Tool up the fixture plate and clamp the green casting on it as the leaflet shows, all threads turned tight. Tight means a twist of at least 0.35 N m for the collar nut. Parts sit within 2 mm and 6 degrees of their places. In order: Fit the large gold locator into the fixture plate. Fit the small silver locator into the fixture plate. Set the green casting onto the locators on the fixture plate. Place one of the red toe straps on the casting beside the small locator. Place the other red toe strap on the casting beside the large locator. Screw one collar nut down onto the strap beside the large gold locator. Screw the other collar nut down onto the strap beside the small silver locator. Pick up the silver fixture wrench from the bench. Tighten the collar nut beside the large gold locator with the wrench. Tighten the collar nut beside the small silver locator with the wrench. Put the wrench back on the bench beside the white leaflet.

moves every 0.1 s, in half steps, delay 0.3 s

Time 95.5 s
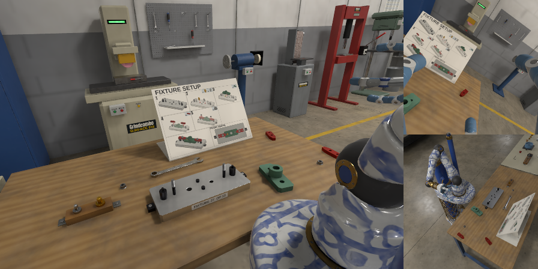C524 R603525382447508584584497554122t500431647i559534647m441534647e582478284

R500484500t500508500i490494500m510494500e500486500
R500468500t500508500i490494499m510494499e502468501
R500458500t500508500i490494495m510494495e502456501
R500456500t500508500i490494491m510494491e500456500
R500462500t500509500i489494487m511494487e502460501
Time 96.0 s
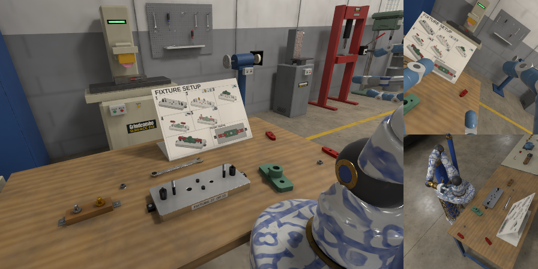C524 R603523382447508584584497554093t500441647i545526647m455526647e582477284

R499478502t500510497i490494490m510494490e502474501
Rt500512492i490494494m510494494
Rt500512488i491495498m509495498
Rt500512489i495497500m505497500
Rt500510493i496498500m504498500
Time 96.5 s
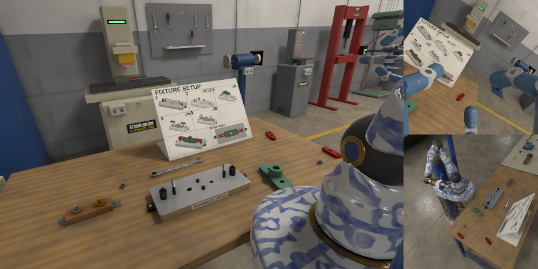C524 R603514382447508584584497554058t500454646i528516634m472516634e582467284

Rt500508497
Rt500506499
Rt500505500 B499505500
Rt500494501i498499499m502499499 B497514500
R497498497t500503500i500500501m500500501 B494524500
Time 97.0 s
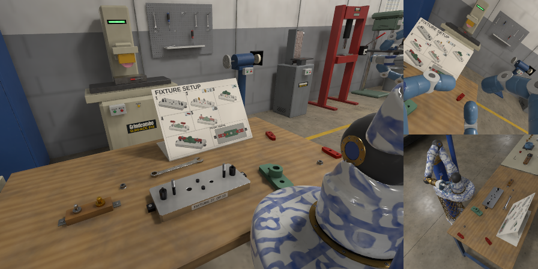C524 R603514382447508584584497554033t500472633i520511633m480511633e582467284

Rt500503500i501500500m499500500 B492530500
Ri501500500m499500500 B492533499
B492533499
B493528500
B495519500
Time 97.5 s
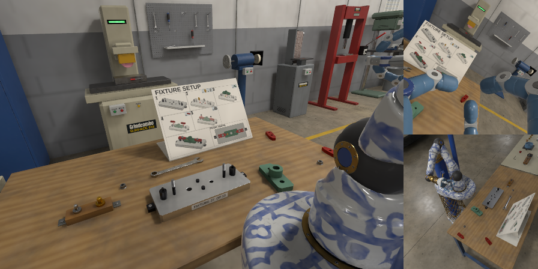C524 R596514376447508584584497554029t500476633i519511633m481511633e575467279

B498509500
hold
hold
hold
hold
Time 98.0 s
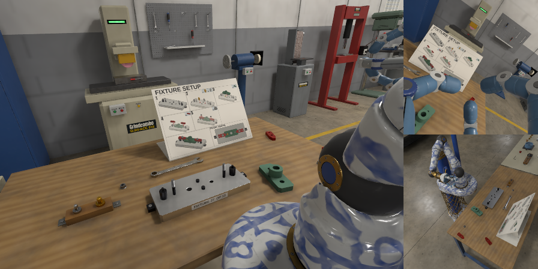C524 R587514368447508584585497553028t500478633i519511632m481511632e566467271

R495504507496498500500
R485516520484492498500e506492518
R469534539467486495500e510486532
R452552558453482493500e512480550
R436568571441480486500e510474571
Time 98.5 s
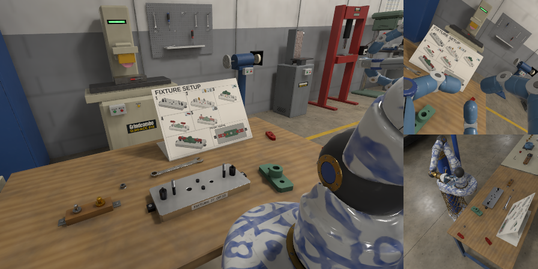C524 R587514368447508584584497553028t500478633i519511632m481511632e566467271

R422580578430480475500e503470588
R407588583428482464500e492472598
R390590587437486454500e477476607
R369586591449488446500e461482609
R341578590468488441500e443488606
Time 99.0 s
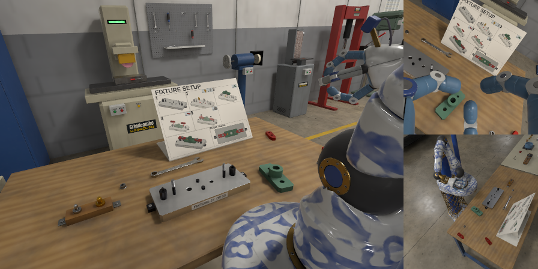C524 R575527381438542566576514563028t500478633i519511632m481511632e568461287

R306568582488488445500
R268560560507484457500
R232556525518480473500
R208554479523474492500
R207550428520472508500e400524528
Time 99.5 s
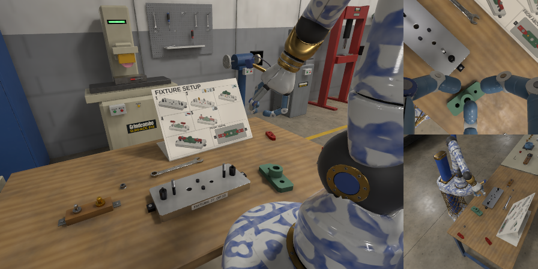C524 R535552406467590528574506567028t500478633i519511632m481511632e555457316

R227546385514470519500e410526513
R262540358507472525500e421526502
R308532353500474526500e436522497
R356524367495478524500
R409518400492484518500
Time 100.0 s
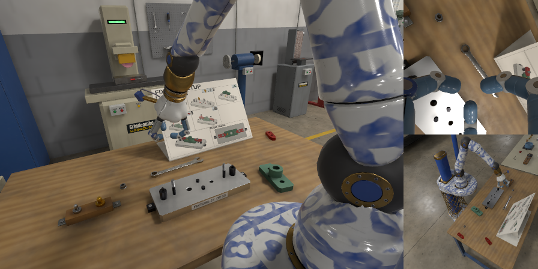C524 R462566396466588534557491582028t500478633i519511632m481511632e528462328

R455508442
R485500479
hold
hold
hold
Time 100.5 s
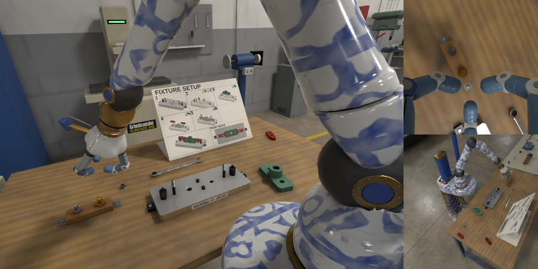C524 R428572367448582525544501590028t500478633i519511632m481511632e516467325

R500500500
R497506501497500497500
R489518506492498484500
R479530509484498470500e453532524
R471544512479500457500e430554534
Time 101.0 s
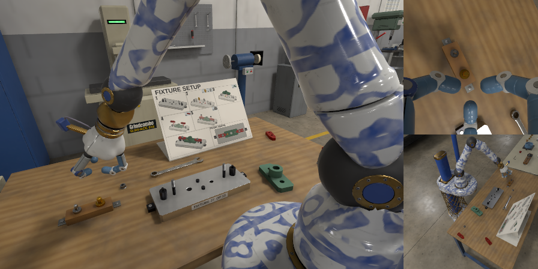C524 R428572366447581524544501590028t500478633i519511632m481511632e516467326

R468552515477500451500
R465556516477500451500
R470554514479500457500
R478546511483500467500
R489530506489500478500
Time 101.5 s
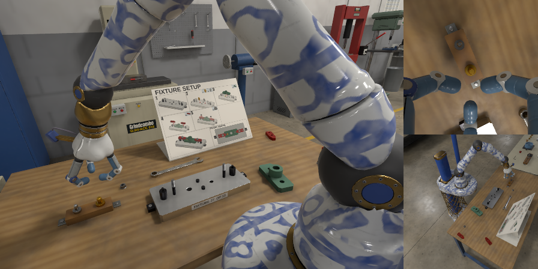C524 R423582369473596512544501590028t500478633i519511632m481511632e502478332

R495514502
hold
hold
R507516503
R510534506
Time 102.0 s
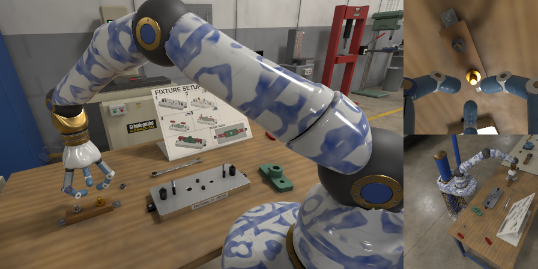C524 R419592370500600499544500590028t500478633i519511632m481511632e487497339

R512542507
R513542505
R509534504
R504526502
hold
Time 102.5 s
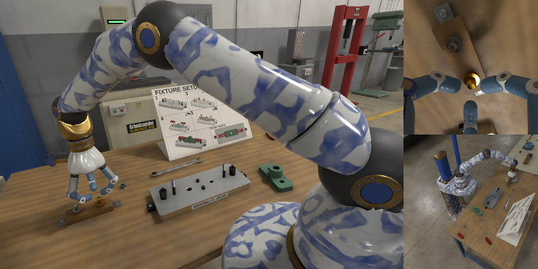C524 R421598371500600500544501590028t500478633i519511632m481511632e487499340

hold
hold
R500500500
Rt500502500i498499500m502499500
Rt500505500i496498500m504498500
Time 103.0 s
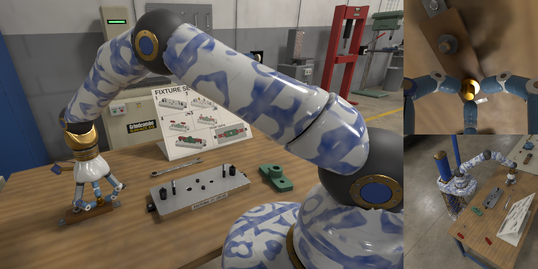C524 R422604372499600500544500590028t500478633i519511632m481511632e486501341

hold
Rt500504500i496498500m504498500
Rt500504500i496498500m504498500
Rt500504500i496498500m504498500
Rt500504499i496498500m504498500
Rt500499499i496498500m504498500
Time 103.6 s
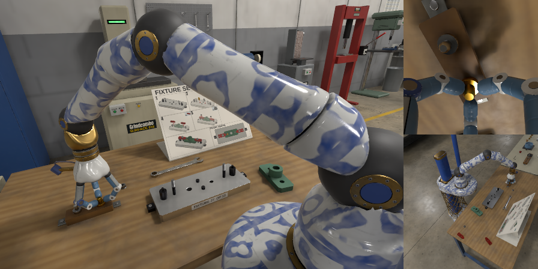C524 R422604372499600500544500590018t500483633i515508632m485508632e486501341

Rt500498500i496498500m502499500
Rt500502499i498499498m502499498
Rt500505498i496498496m504498496
hold
R500496500m504497497
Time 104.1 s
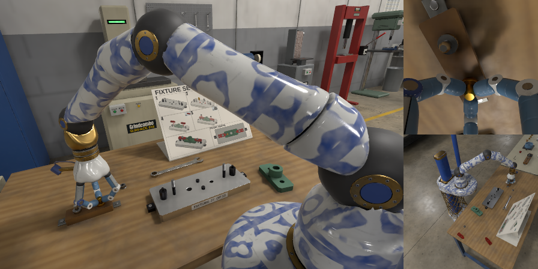C524 R422604372499600500544500590012t500484633i511506633m489507633e486501341

R500482500
R500464500
R502454501
R506450500
R531444504504500506500t500504497i496497497m505497497
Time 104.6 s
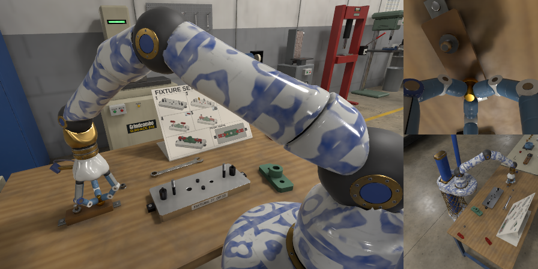C524 R421603372499600500544501590010t500486632i510506632m489506632e486500341

R561438510507500514500t500505497i495497497m506497496
R592440514516500528500
R610448517525500539500m506496496
R623454516528500537500
R629462519524500525500
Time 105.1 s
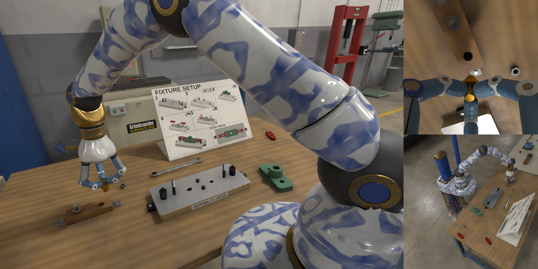C524 R428589373494600503544500590010t500486632i510506632m489507632e495487339

R623474521505500498500
R619486521485500472500
R616502524472500458500
R609522524468500457500
R591554520474500468500
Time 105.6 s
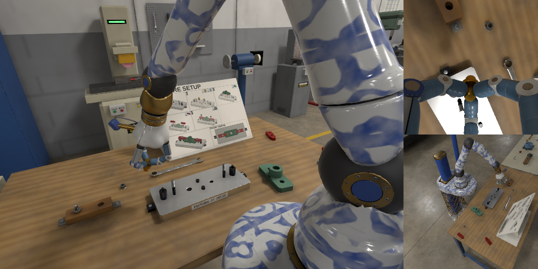C524 R461577379473594519544495590010t500487632i510506632m489507632e525464330

R567580515484500482500
R539578505
R517558501
R504530500
hold
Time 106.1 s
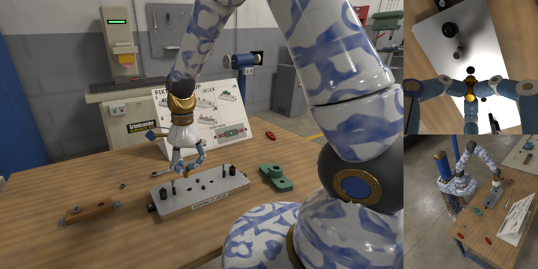C524 R485589384498600499543501590010t500487632i510506632m489507632e524467340

R500500500
hold
R498502499
R496512500499502497500
R494522500500502496500
R496526500
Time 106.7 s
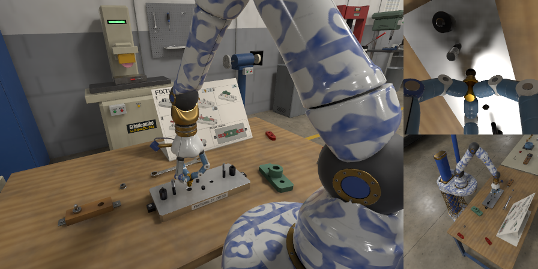C524 R486595384499600499543501590010t500487632i510506632m489507632e521471344

R500524500t500505496i494498497m506497496
R502522501
R500518500
R500512500
hold
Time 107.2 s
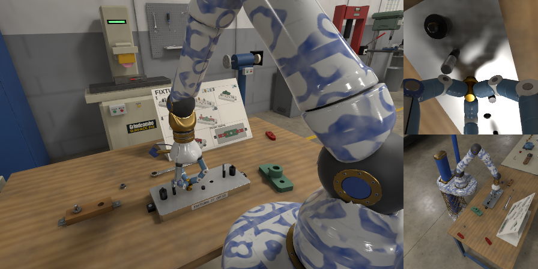C524 R486600384501600499544500590010t500487632i510506632m489507632e518474346

hold
Rt500504498i496498498m504497498
Rt500501499i499499499m502499499
Rt500499500i501500500m499500500
R500500500t500499500i501501500m499501500
Rt500498500i502501500m498501500
Rt500498500i502501500m498501500
Rt500494500i506503500m495503500
Rt500494500i506503500m494503500
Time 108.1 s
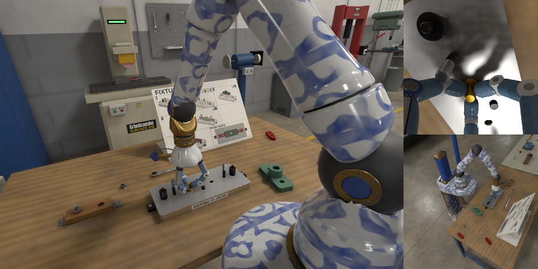C524 R486603384501600499544500590013t500485632i511508632m488508632e516475347

Rt500495501i505503501
Ri503501501m497501501
hold
Ri501500500
R500496500
R500482500
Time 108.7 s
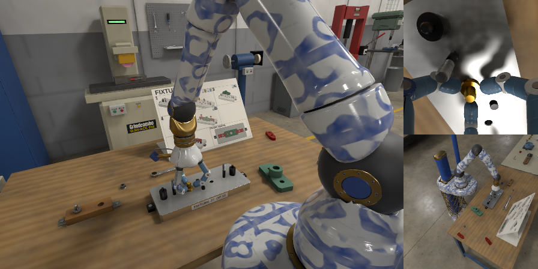C524 R486603384501600499544500590027t500478633i518511632m481511632e516475347

R500468500
R500458500
R498456499
R488452497500500500500
R471452492503500503500
R440460484512500514500
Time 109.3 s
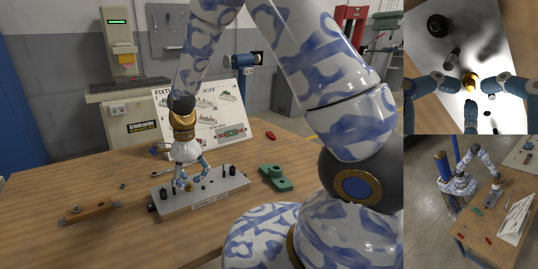C524 R486599384500600499544500590028t500478633i519511632m481511633e519472344

R414470477522500526500
R410484476530500538500
R417494476532500543500
R419500477530500547500
R412504477524498547500
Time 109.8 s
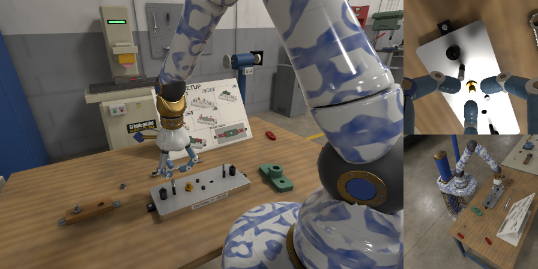C524 R473586381490599508544497590028t500478633i519511632m481511633e522467336

R400506476512498533500
R389510476496498514500
R385514474483498489500
R391514476473498467500e407558494
R398512479471498455500
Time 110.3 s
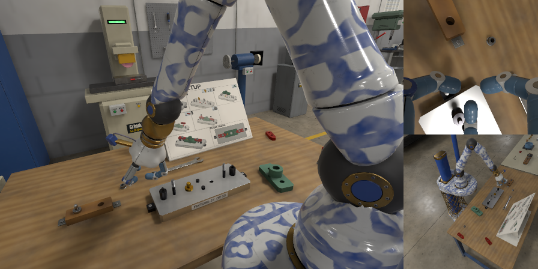C524 R449586376456585527545495589028t500478633i519511632m481511633e519467332

R409516484474500453500
R412522483478500459500
R412526483481500466500
R434528488489498478500
R460528492
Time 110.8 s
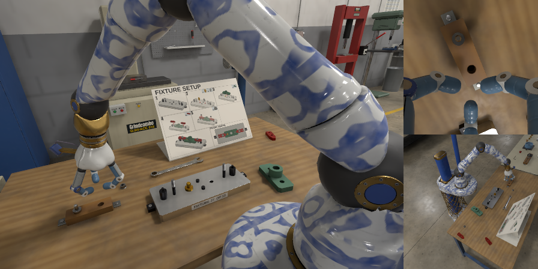C524 R422590369482598508544501590028t500478633i519511632m481511633e494485332

R484516496500500500500
R494504500
hold
R500498500499500502500
hold
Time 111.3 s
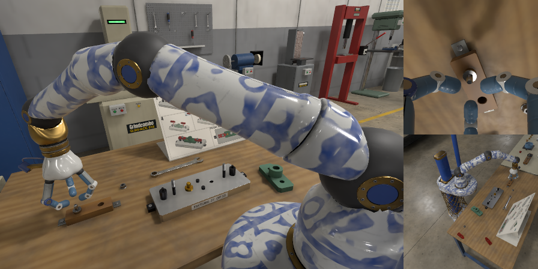C524 R408597365500600500544500590028t500478633i519511632m481511633e479508335

hold
R502518501
R503534499501500498500
R503536499
R502528501
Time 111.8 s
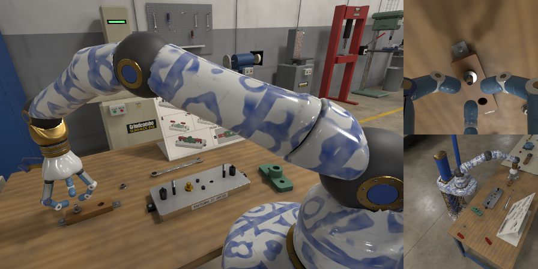C524 R408597365499600500544501590028t500478633i519511632m481511633e480508335

R502514501
R500504500
hold
hold
Rt500503500i498499500m502498500
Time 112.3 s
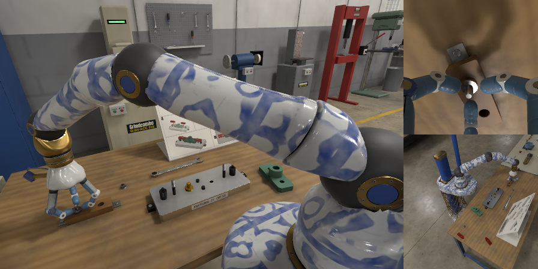C524 R408604365500600500544500590028t500478633i519511632m481511633e478512336

R501500498t500509500i493496500m507496500
Rt500501500i499499500m501499500
R499498497t500502499i496498498m504498498
Rt500502500i497498500m503498500
Rm504498500
Rt500504500i497498501m504498501
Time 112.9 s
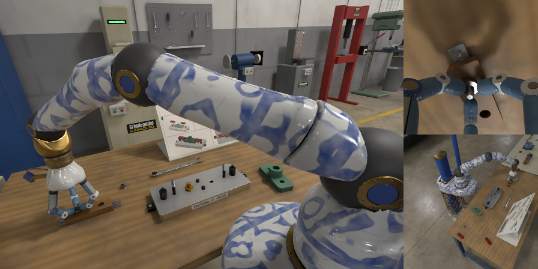C524 R408604365500600500544500590019t500483633i515509632m485509633e478512335

Rt500502500i499499500m501499500
Rt500502499i497498498m503498498
Rt500502500i498499500m503499500
Rt500504500i496498500m504498500
Rt500499500i500500501m500500501
Rt500501499i498499498m502499498
Rt500503497i495497495m505497495
